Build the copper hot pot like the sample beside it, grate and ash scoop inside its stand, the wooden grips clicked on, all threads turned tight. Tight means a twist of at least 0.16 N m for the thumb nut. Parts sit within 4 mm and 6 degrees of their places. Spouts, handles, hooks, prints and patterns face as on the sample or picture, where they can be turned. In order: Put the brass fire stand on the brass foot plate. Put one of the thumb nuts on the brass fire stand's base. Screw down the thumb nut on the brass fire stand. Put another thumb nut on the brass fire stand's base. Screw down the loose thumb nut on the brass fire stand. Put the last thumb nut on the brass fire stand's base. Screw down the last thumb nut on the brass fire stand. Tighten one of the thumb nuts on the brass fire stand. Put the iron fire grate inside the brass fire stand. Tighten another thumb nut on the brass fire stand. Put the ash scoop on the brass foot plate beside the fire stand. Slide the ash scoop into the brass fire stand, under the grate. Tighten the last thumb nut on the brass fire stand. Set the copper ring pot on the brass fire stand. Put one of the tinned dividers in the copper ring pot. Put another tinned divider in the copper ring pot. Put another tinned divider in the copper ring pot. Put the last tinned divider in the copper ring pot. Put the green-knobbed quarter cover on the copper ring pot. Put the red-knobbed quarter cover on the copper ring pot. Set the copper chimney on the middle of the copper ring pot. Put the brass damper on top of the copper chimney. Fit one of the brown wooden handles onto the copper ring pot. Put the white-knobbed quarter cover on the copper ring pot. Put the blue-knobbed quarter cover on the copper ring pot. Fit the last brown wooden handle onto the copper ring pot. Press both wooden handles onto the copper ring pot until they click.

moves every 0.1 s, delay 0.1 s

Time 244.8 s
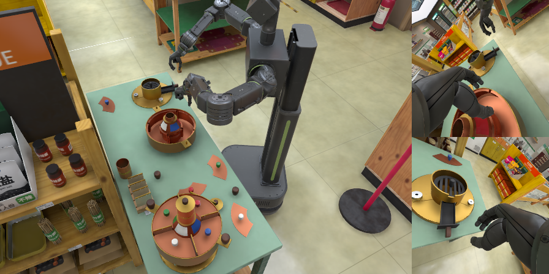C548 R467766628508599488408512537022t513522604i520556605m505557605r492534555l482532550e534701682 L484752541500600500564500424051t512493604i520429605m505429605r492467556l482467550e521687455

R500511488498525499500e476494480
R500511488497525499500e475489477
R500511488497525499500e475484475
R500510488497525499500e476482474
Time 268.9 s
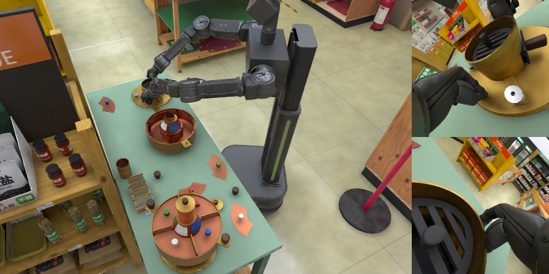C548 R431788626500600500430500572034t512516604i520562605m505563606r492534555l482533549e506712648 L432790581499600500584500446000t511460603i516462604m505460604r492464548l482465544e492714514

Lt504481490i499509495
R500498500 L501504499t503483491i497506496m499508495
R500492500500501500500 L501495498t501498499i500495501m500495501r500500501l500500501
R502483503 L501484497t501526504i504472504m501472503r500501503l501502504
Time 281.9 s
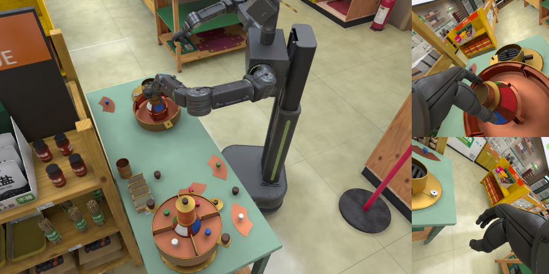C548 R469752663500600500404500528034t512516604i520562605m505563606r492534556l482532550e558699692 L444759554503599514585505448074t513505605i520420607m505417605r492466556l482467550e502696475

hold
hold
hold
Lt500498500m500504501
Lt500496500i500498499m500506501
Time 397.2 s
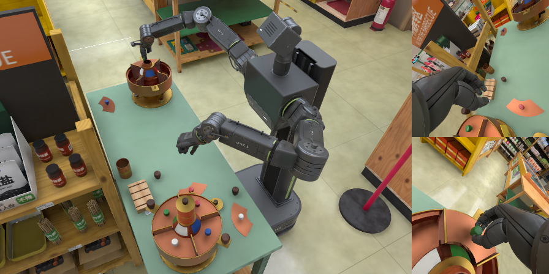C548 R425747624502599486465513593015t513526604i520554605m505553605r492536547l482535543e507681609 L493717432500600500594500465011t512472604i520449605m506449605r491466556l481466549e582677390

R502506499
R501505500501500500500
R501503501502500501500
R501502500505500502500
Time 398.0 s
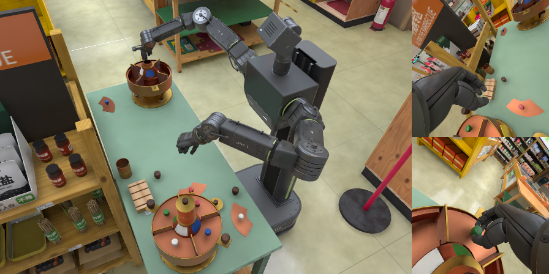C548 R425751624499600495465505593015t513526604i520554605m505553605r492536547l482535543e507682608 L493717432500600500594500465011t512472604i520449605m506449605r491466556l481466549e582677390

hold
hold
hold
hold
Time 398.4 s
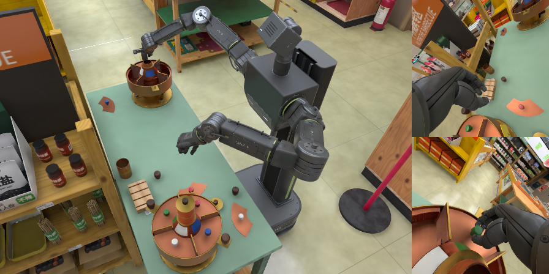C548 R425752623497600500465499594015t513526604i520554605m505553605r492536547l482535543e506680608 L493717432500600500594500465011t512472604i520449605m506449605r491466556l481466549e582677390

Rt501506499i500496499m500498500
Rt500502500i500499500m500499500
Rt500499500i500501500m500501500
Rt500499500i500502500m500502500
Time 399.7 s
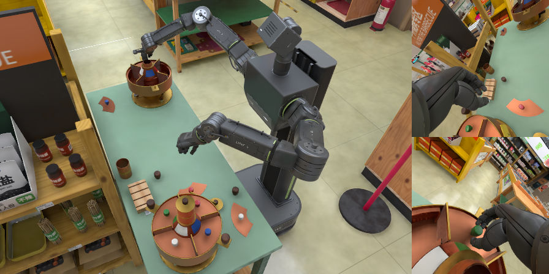C548 R425752623497600500465499594027t512520604i520559605m505559605r492534552l482533547e506680608 L493717432500600500594500465011t512472604i520449605m506449605r491466556l481466549e582677390

Ri500501500
Rr500500501l500500501
Rl500500501
hold
R502495499l500500501
R502488499
R502474499
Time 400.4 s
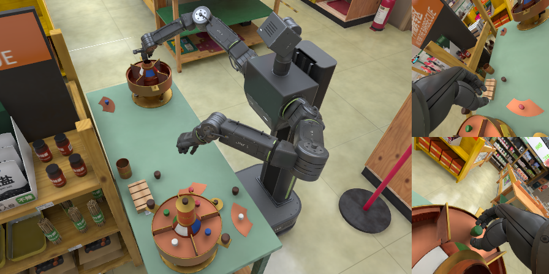C548 R425752623497600500465499594028t512519604i520560605m505559605r492534555l482532549e507680608 L493717432500600500594500465011t512472604i520449605m506449605r491466556l481466549e582677390

R501459500e506483497
R501445500501500500500
R502436500
R502436499e507471489
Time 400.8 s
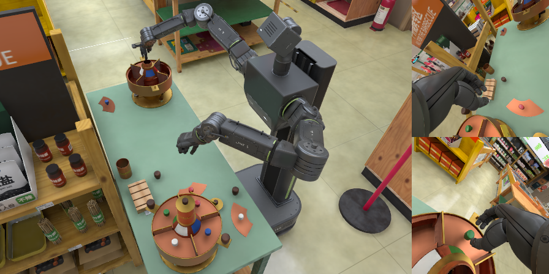C548 R425741623496600500465499594028t512519604i520560605m505559605r492534555l482532550e509676608 L493717432500600500594500465011t512472604i520449605m506449605r491466556l481466549e582677390

R502443500e505471485
R502455500e502473483
R502466499e501480486
R502478499e500487490
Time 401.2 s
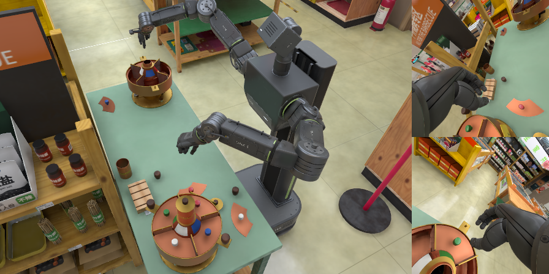C548 R425722623497600501465498594028t512519604i520560605m505559605r492534555l482532550e511667604 L493717432500600500594500465011t512472604i520449605m506449605r491466556l481466549e582677390

Re499493494
R501495500
hold
hold
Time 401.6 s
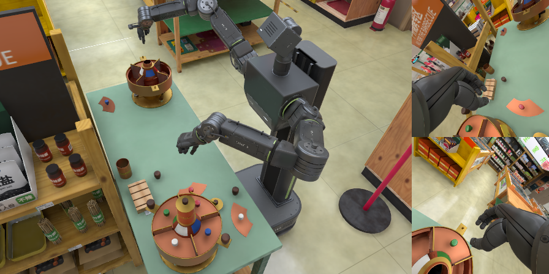C548 R425717623497600501465498594028t512519604i520560605m505559605r492534555l482532550e512663602 L493717432500600500594500465011t512472604i520449605m506449605r491466556l481466549e582677390

hold
hold
R503498500499500500500
R503498501498500501500
R505498503497499502500
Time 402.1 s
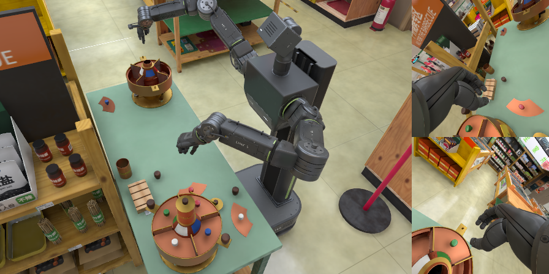C548 R425717623497600500465499594028t512519604i520560605m505559605r492534555l482532550e511663602 L493717432500600500594500465011t512472604i520449605m506449605r491466556l481466549e582677390

R506498504495499503500
R508498505493498503500
R509497505491498504500e514510519
R509498503489497505500e516514523
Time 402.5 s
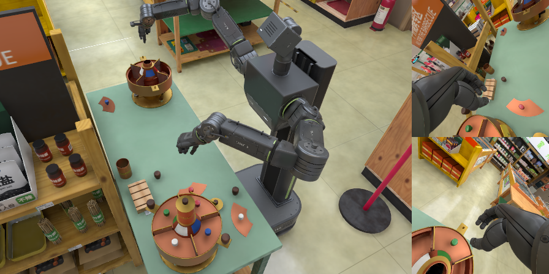C548 R427717625494600495463503593028t512519604i520560605m505559605r492534555l482532550e514664605 L493717432500600500594500465011t512472604i520449605m506449605r491466556l481466549e582677390

R509500500488496506500e518519525
R507501496486495508500e518522526
R505501490485493509500e518527526
R502501483483491510500e516534526
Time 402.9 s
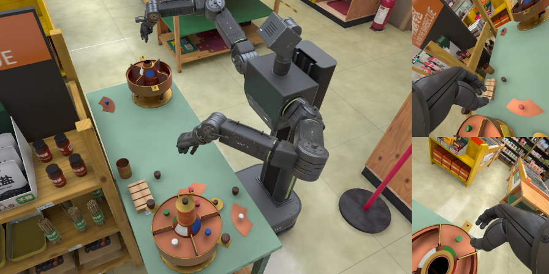C548 R429717624487597480459513590028t512519604i520560605m505559605r492534555l482532550e520669612 L493717432500600500594500465011t512472604i520449605m506449605r491466556l481466549e582677390

R500509473479490509500e512542524
R498524459473491507500e503550520
R494536440467491504500e495558514
R490538418464489502500e484563506
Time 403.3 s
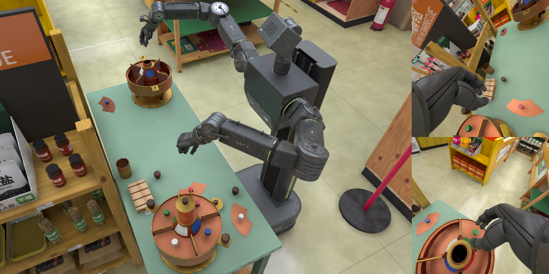C548 R428721615481588456448529581028t512519604i520560605m505559605r492534555l482532550e525681620 L493717432500600500594500465011t512472604i520449605m506449605r491466556l481466549e582677390

R488529394463485501500e473562495
R489516371464481500500e461559483
R495508348466477496500e450555468
R507501328470472492500e441541453
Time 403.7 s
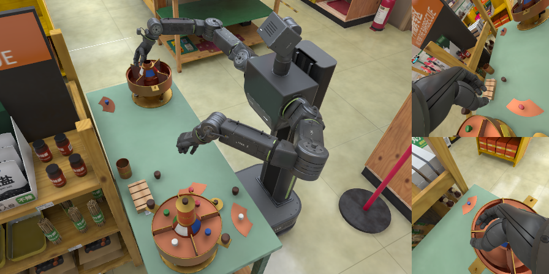C548 R424730580490563423437556554028t512519604i520560605m505559605r492534555l482532550e518701621 L493717432500600500594500465011t512472604i520449605m506449605r491466556l481466549e582677390

R523490312476467490500e434526437
R542476307484464491500e433504425
R563466314493462493500e438486416
R582462329502463497500e447465410 Le499500500
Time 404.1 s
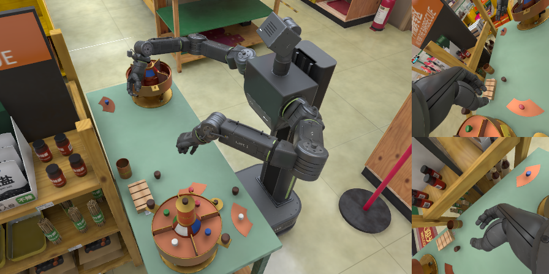C548 R431727521525540412432572513028t512519604i520560605m505559605r492534555l482532550e498712604 L493717432500600500594500465011t512472604i520449605m506449605r491466556l481466549e582677390

R595462351511465501500e460448409
R601468376518468507500e474434408
R600477402523473512500e491423414
R592487427526478516500e507418419
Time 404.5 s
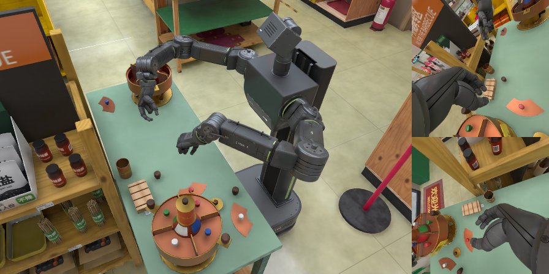C548 R460715473556550433430571494028t512519604i520560605m505559605r492534555l482532550e483698575 L493717431500600500594500465011t512472604i520449605m506449605r491466556l481466549e582677390

R578496450528484520500e522417427
R561501470529490523500e534420435
R543504486528496525500e543426443
R527503498526500526500e550434451
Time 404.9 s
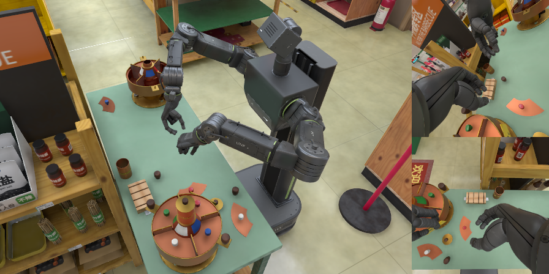C548 R486715456549581467415552502028t512519604i520560605m505559605r492534555l482532550e490666546 L493717431500600500594500465011t512472604i520449605m506449605r491466556l481466549e582677390

R513501507524504527500e553443458
R503498512521506526500e554452464
R495494515518508525500e552461470
R492491516514508522500e548469476
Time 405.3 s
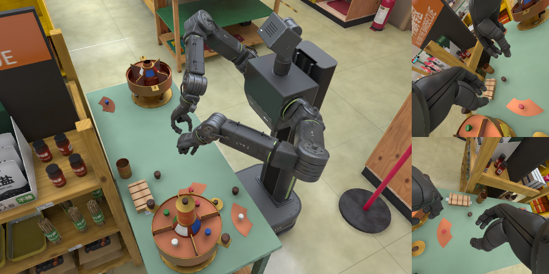C548 R488716458526596486405528515028t512519604i520560605m505559605r492534555l482532550e503652537 L493717431500600500594500465011t512472604i520449605m506449605r491466556l481466549e582677390

R490489516511508519500e541477481
R491489515509507516500e534483485
R492491512506505512500e525489489
R495494509504503508500e516493492
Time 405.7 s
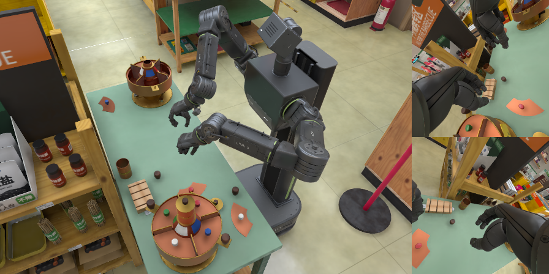C548 R484713464503600498404504526028t512519604i520560605m505559605r492534555l482532550e519642529 L493717431500600500594500465011t512472604i520449605m506449605r491466556l481466549e582677390

R497496505502502504500
hold
R500499502
hold
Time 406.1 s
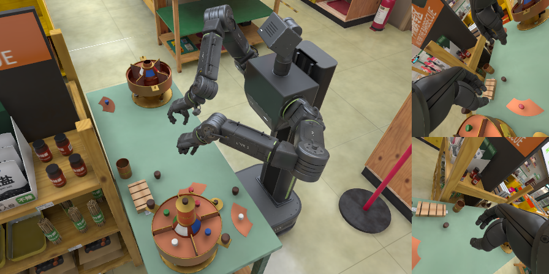C548 R483712465500600500404500528028t512519604i520560605m505559605r492534555l482532550e521641528 L493717431500600500594500465011t512472604i520449605m506449605r491466556l481466549e582677390

hold
hold
hold
R500500503
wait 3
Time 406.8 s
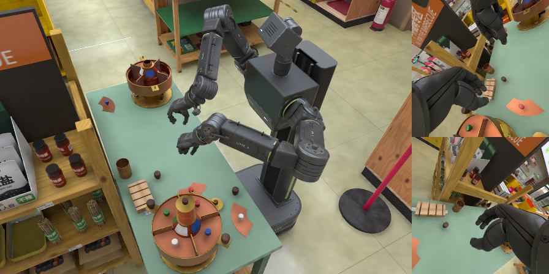C548 R483712465500600500404500528028t512519604i520560605m505559605r492534555l482532550e521641528 L493717431500600500594500465011t512472604i520449605m506449605r491466556l481466549e582677390

hold
R502505499t500499500i500501500m500501500e493505498 L503498496
R503512496500499500500e485511496 L506496489
R505525491500498500500e477519491 L512494478
R506536486500497500500e471528485 L516493469
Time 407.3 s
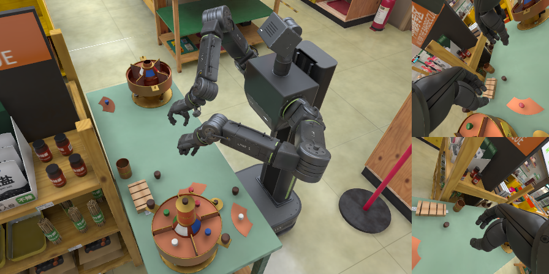C548 R483714464500600500404500527029t512519604i520561605m506560605r492534555l482532550e519642528 L494717429500600500594500465011t512472604i520449605m506449605r491466556l481466549e583677389

R508548481500496500500e466538479 L518494464
R510556477499496500500e463547474 L517497465
R511561475499495500500e463555472 L513502474
R511563474499495500500e468559470 L508506484
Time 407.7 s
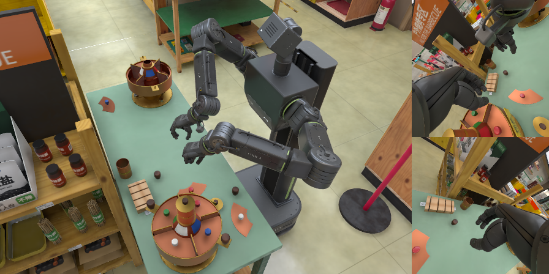C548 R486730458500600501403500523030t512518604i520561605m506560605r492534555l482532550e509652522 L499715418499600500594501465011t512472604i520449605m506449605r491466556l481466549e591681387

R511563475499495500500e477559469 L505506493
R511563475499495500500e485558469
R511563475499496500500e492558469
R512563475499496500500e496559471
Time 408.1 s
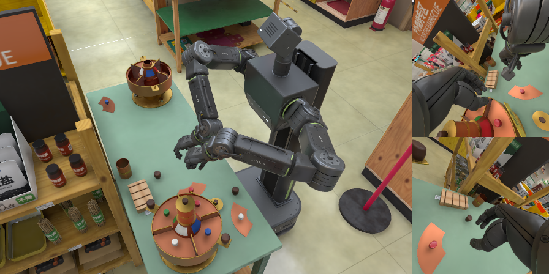C548 R488750449500600501402500518030t512518604i520561605m506560605r492534555l482532550e501670513 L501717414500600500594500465011t512472604i520449605m506449605r491466556l481466549e594682386

R511562476499496500500e500559473
R510559478499496500500e503558476
R508551482499496500500e505550481
R507543486e505544487
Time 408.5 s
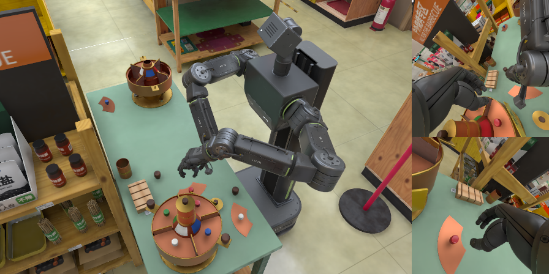C548 R492770441500600500401500514030t512518604i520561605m506560605r492534555l482532550e500689504 L501717414500600500594500465011t512472604i520449605m506449605r491466556l481466549e594683386

R504532491e505532491
R503523495499498501500e503524495
R501513498
R501506500500499500500
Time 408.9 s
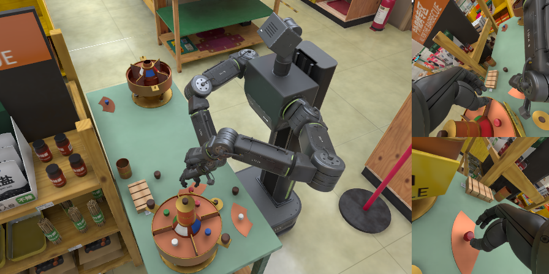C548 R493781437500600500401500512030t512518604i520561605m506560605r492534555l482532550e501701500 L501717414500600500594500465011t512472604i520449605m506449605r491466556l481466549e594682386

hold
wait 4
L500500502
L499499504
hold
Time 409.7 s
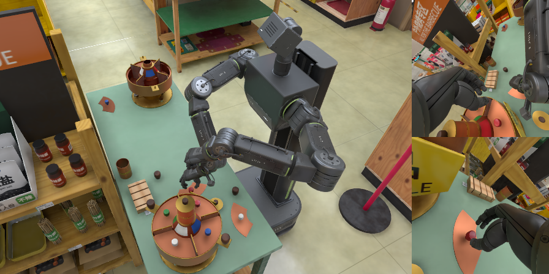C548 R493782437500600500401500511030t512518604i520561605m506560605r492534555l482532550e501702500 L501717414500600500594500465011t512472604i520449605m506449605r491466556l481466549e594682386

hold
hold
hold
R501502501
R501505502
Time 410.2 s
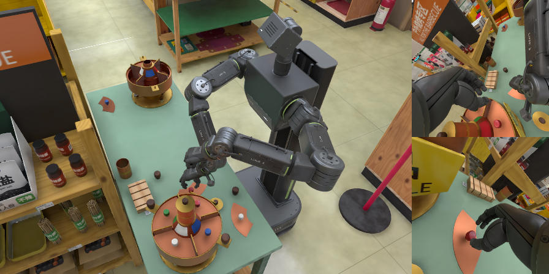C548 R493782437500600500401500511030t512518604i520561605m506560605r492534555l482532550e501702500 L501717415500600500594500465011t512472604i520449605m506449605r491466556l481466549e593682386

R501509502
R500512502e500515500
R500514501
R500513501
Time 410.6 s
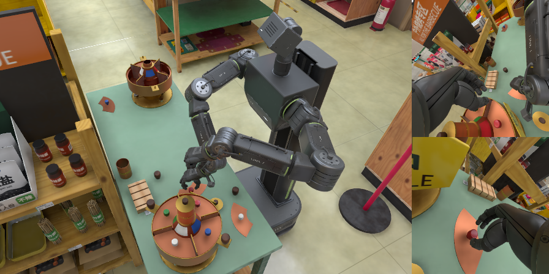C548 R493784437500600500401500511030t512518604i520561605m506560605r492534555l482532550e502704500 L501717415500600500594500465011t512472604i520449605m506449605r491466556l481466549e593682386

R500511501
R501508501
hold
hold
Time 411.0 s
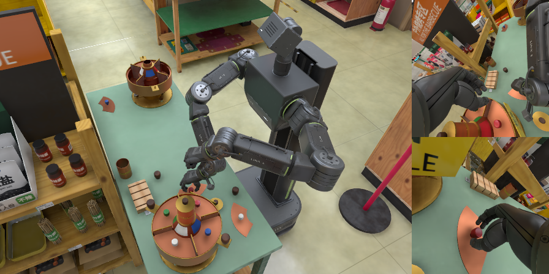C548 R493788437500600500401500511030t512518604i520561605m506560605r492534555l482532550e502708500 L501717415500600500594500465011t512472604i520449605m506449605r491466556l481466549e593682386

hold
hold
Rt501505500i500496500m500496500
hold
Ri500496500m500496500
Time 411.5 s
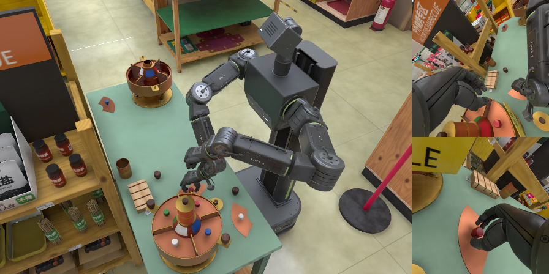C548 R493789437500600500401500511025t512521604i520559605m506558605r492534555l482532550e502709500 L501717415500600500594500465011t512472604i520449605m506449605r491466556l481466549e593682386

Rt500504500i500496500m500496500
Ri500496500m500496500
Rt500503500i500495500m500495500
Rt500499500i500495500m500501500
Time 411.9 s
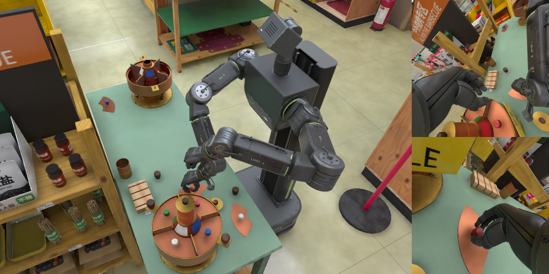C548 R493789437500600500401500511017t513524605i520553605m506554606r492534555l482532550e502709500 L501717415500600500594500465011t512472604i520449605m506449605r491466556l481466549e593682386

Ri500495500
Rt500503499i500500499m500498499
Rt500509498i499499499m500495499r500500499l500501499
Rr500500497l501500498
Rt501506499l501500498
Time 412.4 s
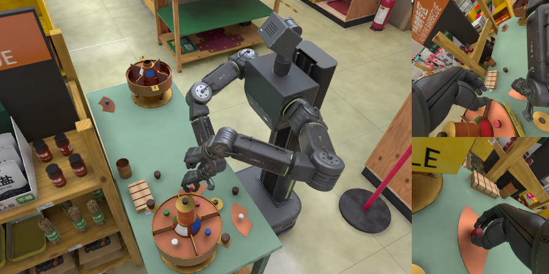C548 R493789437500600500401500511016t513524604i520552605m506554605r492534555l482533550e502709500 L501717415500600500594500465011t512472604i520449605m506449605r491466556l481466549e593682386

Rt501506499i500497500l500500498
Rt501507498i500496499m499495498r500500498l500500498
Rt500508498r500500498
Rr500500498l500501498
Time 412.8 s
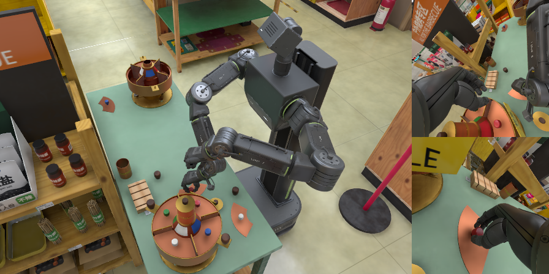C548 R493789437500600500401500511015t513525604i520551605m505553605r492534552l482533547e502709500 L501717415500600500594500465011t512472604i520449605m506449605r491466556l481466549e593682386

Rr500501498
hold
R500499502r500501498l500501499
R500494504t501509497
R499487508499499500500i499497499l500501499
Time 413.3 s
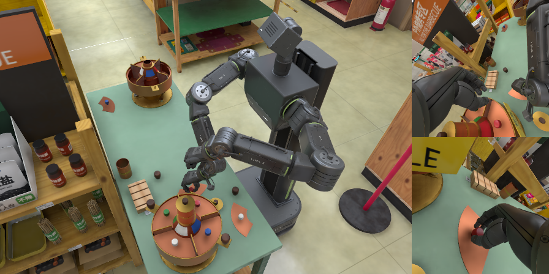C548 R493789437500600500401500511015t513525604i520551605m505553605r492534549l482534545e502709500 L501717415500600500594500465011t512472604i520449605m506449605r491466556l481466549e593682386

R496479520499496500500m500495498r499501499l500501499
R492474534500493500500t500509498
R488471548500489500500i499496499r500501499l500500499
R486470558500487500500t500510498m500494498r500501499e470455548
